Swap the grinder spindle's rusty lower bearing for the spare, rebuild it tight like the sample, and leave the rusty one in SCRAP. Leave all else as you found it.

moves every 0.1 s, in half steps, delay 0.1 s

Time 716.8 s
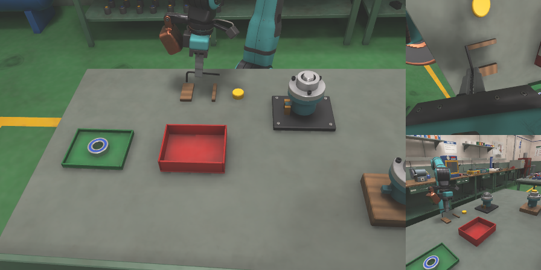C547 R486655454488598486492485401004

R498494468450498496500
R498496470452498496500
R496500472456498495500
R496506478463500495500
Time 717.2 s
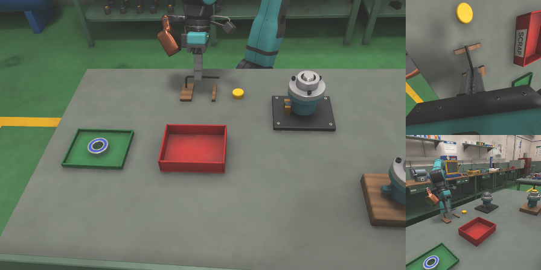C547 R485655448493589456493455411004

R497512490486500495500
R500518504512500495500
R501520512532500497500
R500520516544500496500
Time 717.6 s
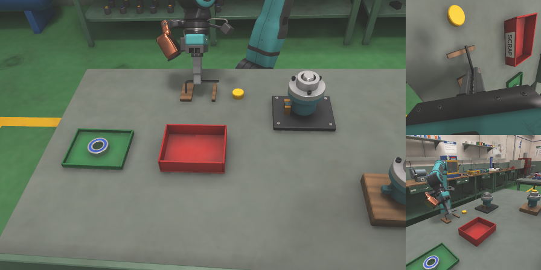C547 R485657447495585448492448415004

R500522516548500495500
R499522514550500495500
R499522512552500495507
R501520510550500495500
